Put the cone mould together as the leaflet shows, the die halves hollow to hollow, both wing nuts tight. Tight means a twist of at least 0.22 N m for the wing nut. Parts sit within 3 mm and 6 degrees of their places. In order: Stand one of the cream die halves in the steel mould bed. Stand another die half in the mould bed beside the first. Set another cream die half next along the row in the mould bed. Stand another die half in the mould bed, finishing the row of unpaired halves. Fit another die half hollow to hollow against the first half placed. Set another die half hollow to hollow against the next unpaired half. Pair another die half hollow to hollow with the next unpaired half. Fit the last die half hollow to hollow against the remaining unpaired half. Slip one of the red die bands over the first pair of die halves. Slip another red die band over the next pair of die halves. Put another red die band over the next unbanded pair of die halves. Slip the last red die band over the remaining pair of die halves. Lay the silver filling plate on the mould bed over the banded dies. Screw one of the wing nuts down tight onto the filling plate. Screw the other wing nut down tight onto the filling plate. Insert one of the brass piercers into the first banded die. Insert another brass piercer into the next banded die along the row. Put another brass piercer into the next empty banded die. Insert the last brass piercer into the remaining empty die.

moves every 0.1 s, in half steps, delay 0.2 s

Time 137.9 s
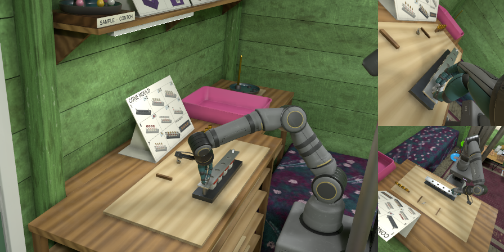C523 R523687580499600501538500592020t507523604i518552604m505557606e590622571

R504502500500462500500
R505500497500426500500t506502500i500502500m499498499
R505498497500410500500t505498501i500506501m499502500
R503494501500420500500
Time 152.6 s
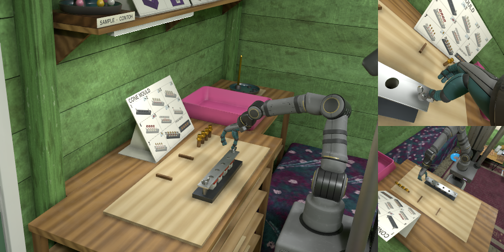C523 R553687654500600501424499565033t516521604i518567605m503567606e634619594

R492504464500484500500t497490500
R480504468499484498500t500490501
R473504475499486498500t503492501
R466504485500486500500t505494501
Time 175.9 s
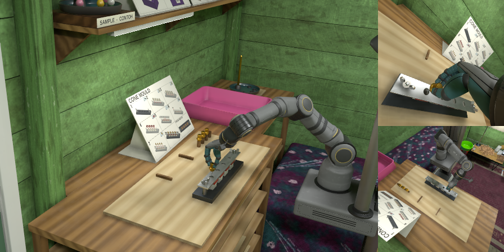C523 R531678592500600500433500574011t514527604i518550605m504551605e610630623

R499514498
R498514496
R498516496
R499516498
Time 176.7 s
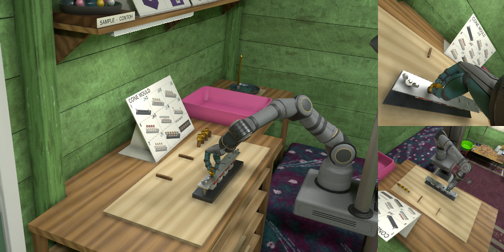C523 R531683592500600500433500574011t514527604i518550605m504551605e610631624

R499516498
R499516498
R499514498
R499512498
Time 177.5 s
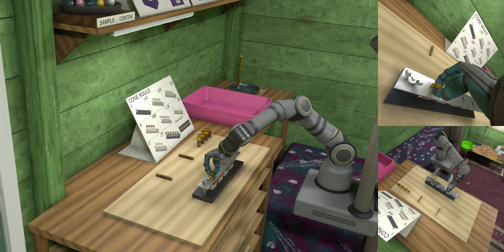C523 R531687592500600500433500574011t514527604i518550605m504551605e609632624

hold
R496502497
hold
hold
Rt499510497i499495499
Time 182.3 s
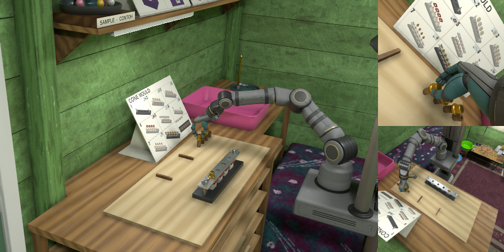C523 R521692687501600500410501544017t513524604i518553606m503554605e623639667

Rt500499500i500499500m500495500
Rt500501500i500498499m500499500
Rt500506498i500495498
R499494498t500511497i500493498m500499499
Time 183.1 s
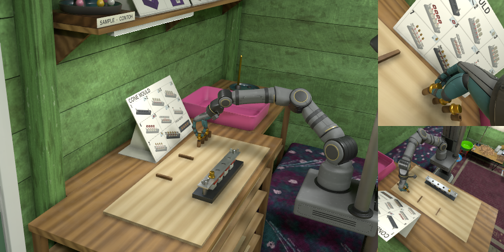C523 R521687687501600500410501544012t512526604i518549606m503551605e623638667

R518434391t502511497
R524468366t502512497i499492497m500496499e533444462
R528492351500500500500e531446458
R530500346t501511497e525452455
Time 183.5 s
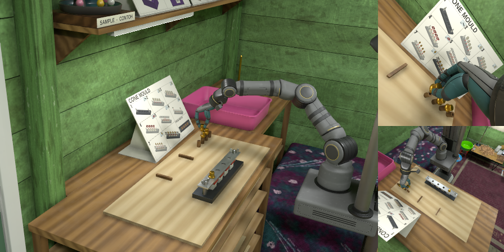C523 R524674671500600500410500544011t513526604i518549606m503551605e627629661

R529500344e519458448
R531500343e512464447
R529502344e508472447
R529502344e502476448
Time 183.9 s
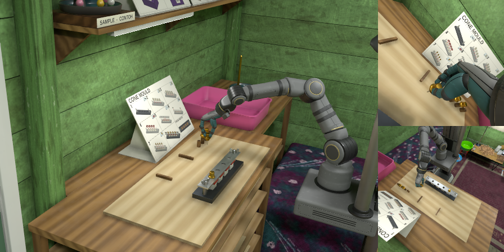C523 R529674648500600500410500544011t513526605i518549606m503550605e630623655

R529502344e495484449
R528502351e488490452
R524512375
R517520407
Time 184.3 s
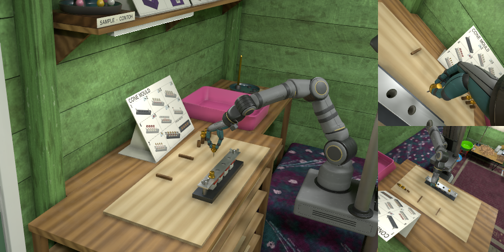C523 R534674621500600500410500544011t513526605i518549606m503550605e630619645

R510520446
hold
R498504492
hold
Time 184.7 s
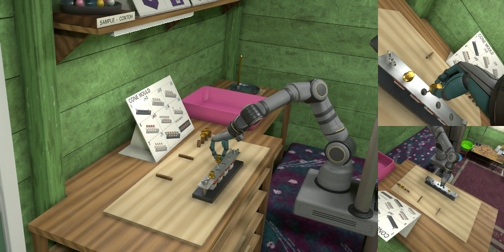C523 R537677606500600500410500544011t513526605i518549606m503550605e627618639

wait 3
R499502498
R498506496496500502500
R498510496
R498512496
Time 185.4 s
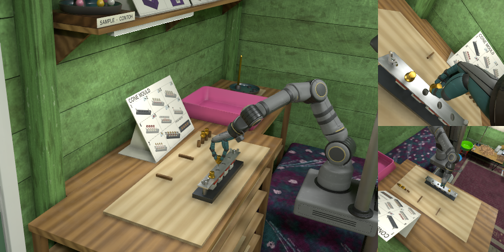C523 R537677606500600499410500543011t513526605i518549606m503550605e626619639

R499514498
R499516498
R499516498
R499516498
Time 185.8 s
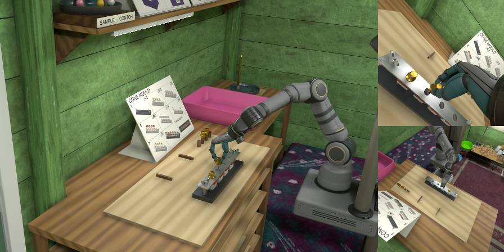C523 R537680606499600498410500543011t513526605i518549606m503550605e626619639

R499516498
R497516499501500502500
R497516499
R498514496
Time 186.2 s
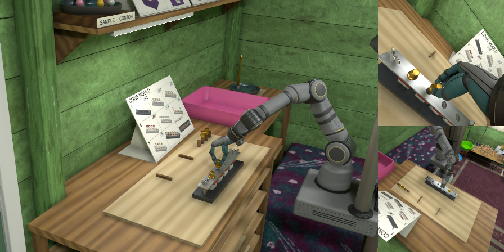C523 R537682606499600498410500543011t513526605i518549606m503550605e626619639

R498514496
R499514498
R499516498
R499516498
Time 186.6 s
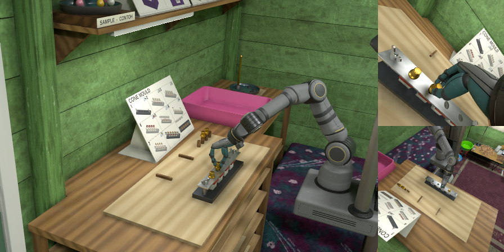C523 R537684605499600498410500543011t513526605i518549606m503550605e626619639

R499516498
R499512498
hold
hold
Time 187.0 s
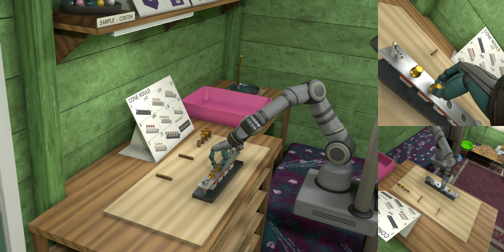C523 R537687606499600498410500543011t513526605i518549606m503550605e625619639

R497500499t500510497i499493498m501496498
Rt500505499i500497499m500498499
Rt500499500i500501500m500501500
hold
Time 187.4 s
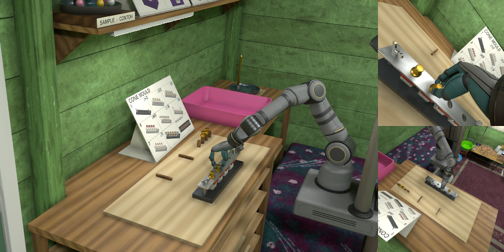C523 R537687606499600498410499543011t513526605i518549606m503550605e625620639

R498498496t500498500i500502500m500502500
R498496496t500498500i500502500m500502500
R499486498t500496500i500504500m500504500
R497478504t500499500m500502500
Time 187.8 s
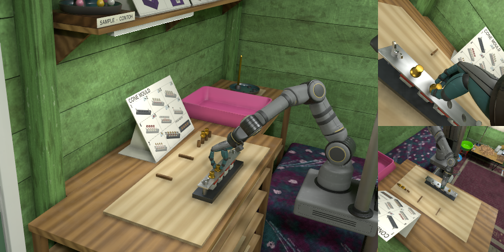C523 R537687606499600498410500543015t513524605i518551606m503552605e625620639

R494478529t500494500i500508500m500507500e517494516
R491482560i500508500m500508500e522494527
R486492600m501507500
R483496626
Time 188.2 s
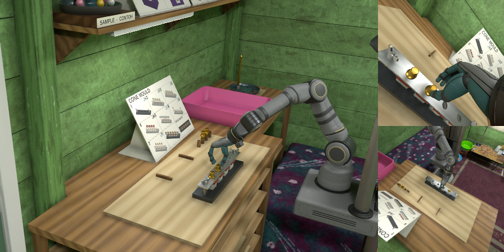C523 R536683610499600498410499543027t513519605i518559606m503559605e627619641

R480500643501500497500
R480500647
R481502649502500499500e514518557
R481502649
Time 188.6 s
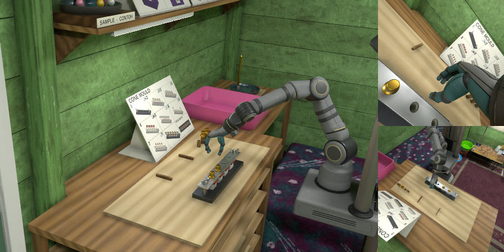C523 R534682633500600498410500543033t513517605i518562606m504562605e631619648

R481502649
R478502648502500499500
R480502647
R480502647e490550558
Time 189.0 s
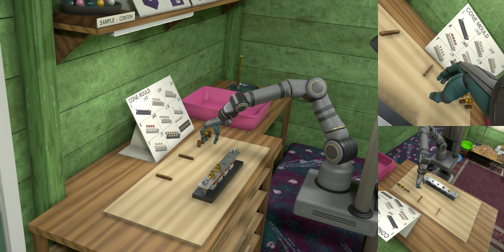C523 R531682656500600499410500543033t513517605i518562606m504563605e632622656

R481502649e485558556
R482504642e480562550
R484520614e480554536
R489532579e484542528
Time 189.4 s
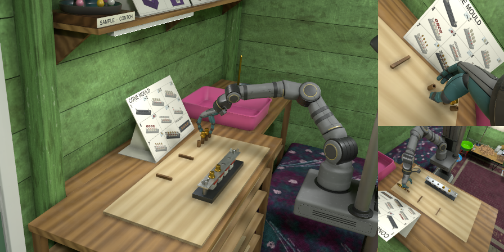C523 R527682682500600499410501543033t513517605i518562606m504563605e630630665

R493530541e492526515
Re497512508
R499506503
R499502498502500499500
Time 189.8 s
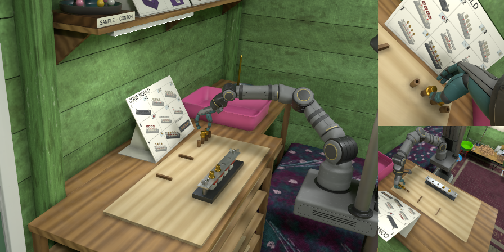C523 R526686696500600499410500543033t513517605i518562606m504563605e627639670

hold
hold
hold
hold
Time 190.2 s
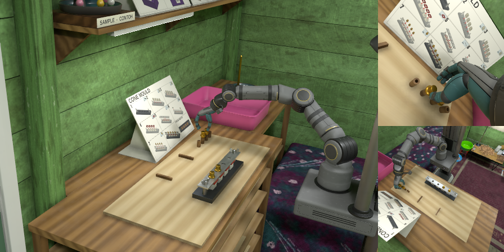C523 R526687696500600500410500543033t513517605i518562606m504563605e627639670

hold
R499498498
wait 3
R500516500t500505500i500496500m500497500
R501528502501500502500t500507500i500493500m500495500
R501534502m500495500
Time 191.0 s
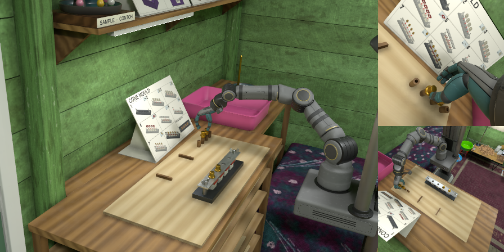C523 R526686696500600500410500543033t513517605i518562606m504563605e627639670

R500526500t500506500i500493500m500495500
Rt500505500i500493500m500495500
Rt500505500i500493500m500495500
Rt500501500i500493500m500494500
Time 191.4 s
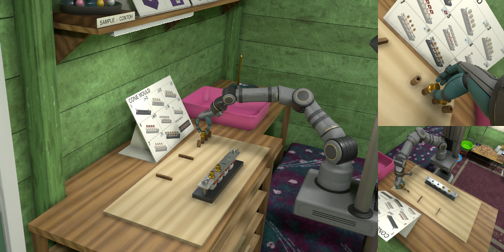C523 R526691696500600500410500543020t513523605i518555606m504557605e627639671

Ri499498499m500494500
Rm500494500
Rt501505499i499494499m500499500
Rt501510498i500491498m500500499
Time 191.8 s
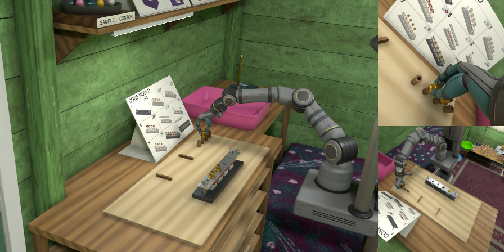C523 R526691696499600500410500543014t512524605i518550607m504551606e627639671

R499496498t501512496i500490497m500499498
R499468498i500492497
R499434494t501512497
R506408471t501511498m500497499
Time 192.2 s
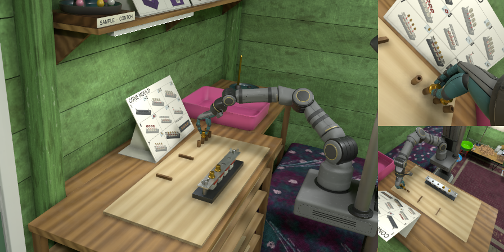C523 R526691696500600500410500543011t512525605i518548606m504551605e627639671

R513406440e520456477
R521432401t502512497i498491497e534444470
R528464373t502513496m500495498e540438463
R532490356e541436456
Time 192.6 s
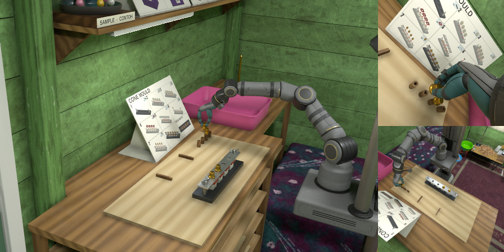C523 R527677691499600500410499543011t511526605i519548606m503551605e630632667

R534500350i499490496e537440449
R534502350499502498500e530448443
R534502350e526454439
R533502348e521460439
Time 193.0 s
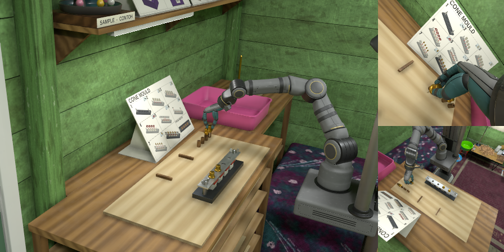C523 R533674666499600500410499543011t512526605i518548606m503551605e636621658

R534500350e518466440
R532500351e514472442
R531502356e507478446
R525512381e502486459
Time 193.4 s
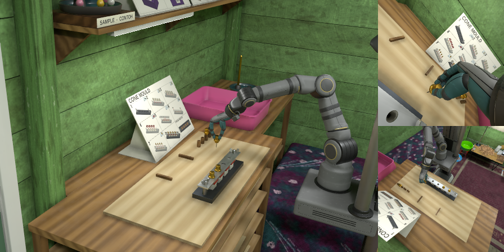C523 R539674640500600500410500544011t511526605i518548606m503551605e639615647

R519522411e498494472
R511520450e498498487
R502512477
hold
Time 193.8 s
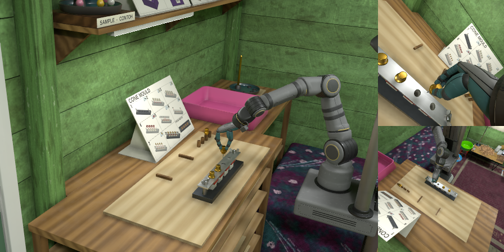C523 R543676622500600500410500544011t511526605i518548606m503551605e639613641

hold
hold
R499502498
hold
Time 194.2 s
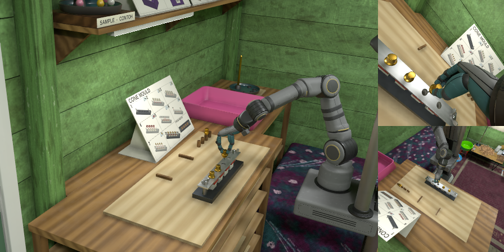C523 R544677620500600500410500544011t511526605i518548606m503551605e638613641

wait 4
R496502497
hold
hold
R497502499
hold
hold
R498502496501500502500
R497504495497500504500
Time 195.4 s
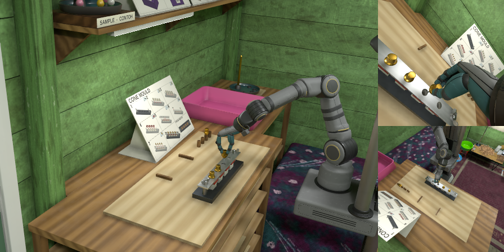C523 R544677620500600500410500544011t511526605i518548606m503551605e638614641

R497506495
R498508496
R498510496
R497512499
